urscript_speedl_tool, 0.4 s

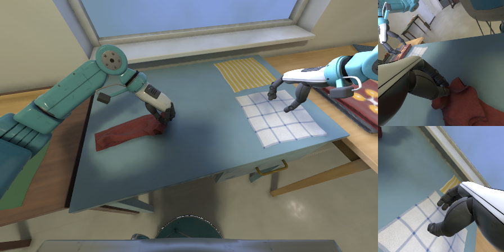R 294 305 313, 0 100 0, -42 0 91, 46, tips 15 17 124, 21 77 125, 4 78 125. L -88 369 287, 3 100 0, -97 3 25, 0, tips 15 -39 125, 22 -54 126, 3 -52 127. Base. Head 0 54. Camera 1209, 0 81 58, 100 0 0

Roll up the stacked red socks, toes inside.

speedl(in_tool([0.000, 0.000, 0.000, 0.00, 0.00, 0.00]), a=5) # right
rq_move(133) # right
set_thumb([0.000, 0.000, 0.000]) # right
set_index([0.000, 0.000, 0.000]) # right
set_middle([0.000, 0.000, 0.000]) # right
speedl(in_tool([0.002, 0.042, -0.038, 0.57, -0.06, -0.32]), a=5) # left
rq_move(255) # left
set_thumb([0.000, 0.000, 0.000]) # left
set_index([0.000, 0.000, 0.000]) # left
set_middle([0.000, 0.000, 0.000]) # left
set_base([0.000, 0.000, 0.000])
set_head([0.00, 0.00])
